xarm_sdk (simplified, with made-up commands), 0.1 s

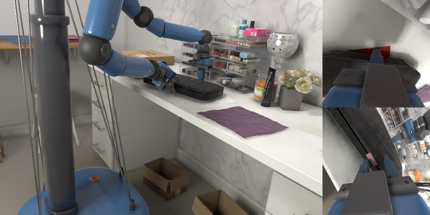R 399 -54 803, 80 43 -43, 55 -22 81, 44. L 622 8 780, 3 0 -100, 28 -96 1, 0. Base. Camera -350 -1116 1126, 52 79 -32, 85 -53 6
right.set_servo_cartesian([399.4, -53.6, 803.1, 117.9, -24.3, 105.8])
right.set_gripper_position(396)
left.set_servo_cartesian([621.6, 7.6, 779.5, 179.3, -1.5, 16.3])
left.set_gripper_position(0)
base.move(0.0, 0.0, 0.0)

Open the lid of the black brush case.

right.set_servo_cartesian([417.3, -51.6, 811.8, 114.2, -28.5, 106.4])
right.set_gripper_position(360)
left.set_servo_cartesian([607.3, 4.4, 773.0, 179.8, 0.2, 15.9])
left.set_gripper_position(37)
base.move(0.0, -0.1, 0.0)
